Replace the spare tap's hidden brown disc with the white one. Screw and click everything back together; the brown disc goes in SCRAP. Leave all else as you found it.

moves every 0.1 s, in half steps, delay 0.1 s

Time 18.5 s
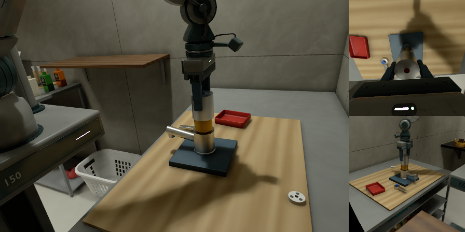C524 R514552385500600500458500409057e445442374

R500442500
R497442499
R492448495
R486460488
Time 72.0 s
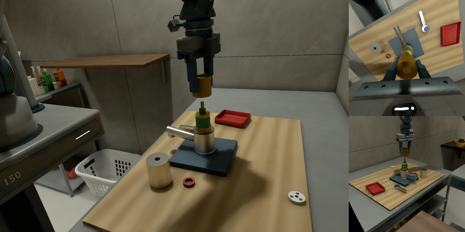C524 R514542385500600500570500571050e444445346

R505498441500590500500
R505508434499604503500
R506516436499606503500
R505528441498608501500
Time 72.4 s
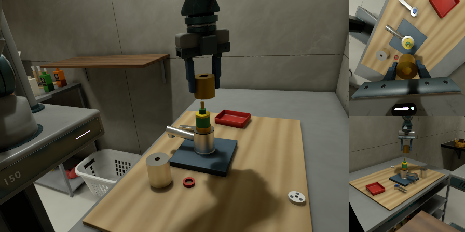C524 R515540373500600500599500516050e441442348

R503536447497608499500
R502546452500608500500
R502554457500608500500
R503558459500610500500
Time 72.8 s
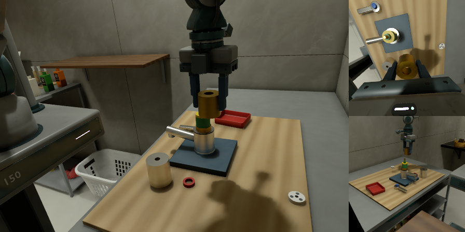C524 R516547363500600500585500448050e442443349

R503558461498610501500
R501558460498608501500
R501560462500604500500
R502566468500590500500
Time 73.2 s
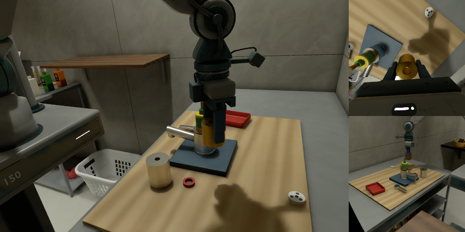C524 R516561353500600500509500400050e449447352

R502574476500570500500
R501576486500538500500
R499570494500512500500
R499552498
